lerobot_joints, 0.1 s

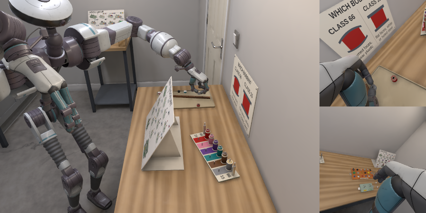R joints 113 60 -44 119 -105 106 -131, 637 -291 1269, 0 0 -100, 100 0 0, 119, tips 21 -14 152, 30 130 154, 6 130 155. L joints 122 109 -111 115 59 -38 35, 508 669 855, 5 1 -100, -97 -25 -5, 3, tips 24 -41 133, 27 -73 135, 9 -55 84. Torso joints 417. Base. Camera 1231 -547 1643, -56 64 -53, 77 64 -4
{"right_j1.pos": 113.0, "right_j2.pos": 59.6, "right_j3.pos": -43.8, "right_j4.pos": 118.8, "right_j5.pos": -104.6, "right_j6.pos": 105.6, "right_j7.pos": -131.2, "right_grip.pos": 100, "right_thumb_x.pos": 21.3, "right_thumb_y.pos": -13.6, "right_thumb_z.pos": 151.9, "right_index_x.pos": 30.0, "right_index_y.pos": 129.6, "right_index_z.pos": 153.6, "right_middle_x.pos": 5.7, "right_middle_y.pos": 130.3, "right_middle_z.pos": 154.5, "left_j1.pos": 122.3, "left_j2.pos": 108.8, "left_j3.pos": -111.3, "left_j4.pos": 114.5, "left_j5.pos": 59.0, "left_j6.pos": -38.3, "left_j7.pos": 35.0, "left_grip.pos": 3, "left_thumb_x.pos": 23.9, "left_thumb_y.pos": -40.6, "left_thumb_z.pos": 133.2, "left_index_x.pos": 26.7, "left_index_y.pos": -73.5, "left_index_z.pos": 135.5, "left_middle_x.pos": 8.8, "left_middle_y.pos": -54.7, "left_middle_z.pos": 84.4, "t1.pos": 416.9, "forward.pos": 0.0, "left.pos": 0.0, "turn_left.pos": 0.0}

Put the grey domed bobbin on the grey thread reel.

{"right_j1.pos": 112.9, "right_j2.pos": 59.6, "right_j3.pos": -43.8, "right_j4.pos": 118.8, "right_j5.pos": -104.6, "right_j6.pos": 105.5, "right_j7.pos": -131.2, "right_grip.pos": 100, "right_thumb_x.pos": 21.2, "right_thumb_y.pos": -13.5, "right_thumb_z.pos": 151.9, "right_index_x.pos": 30.0, "right_index_y.pos": 129.5, "right_index_z.pos": 153.6, "right_middle_x.pos": 5.7, "right_middle_y.pos": 130.2, "right_middle_z.pos": 154.5, "left_j1.pos": 123.6, "left_j2.pos": 103.1, "left_j3.pos": -112.1, "left_j4.pos": 114.5, "left_j5.pos": 54.9, "left_j6.pos": -40.9, "left_j7.pos": 42.4, "left_grip.pos": 0, "left_thumb_x.pos": 24.1, "left_thumb_y.pos": -43.5, "left_thumb_z.pos": 132.1, "left_index_x.pos": 26.7, "left_index_y.pos": -71.9, "left_index_z.pos": 133.9, "left_middle_x.pos": 8.8, "left_middle_y.pos": -55.0, "left_middle_z.pos": 84.8, "t1.pos": 417.3, "forward.pos": 0.0, "left.pos": 0.0, "turn_left.pos": 0.0}
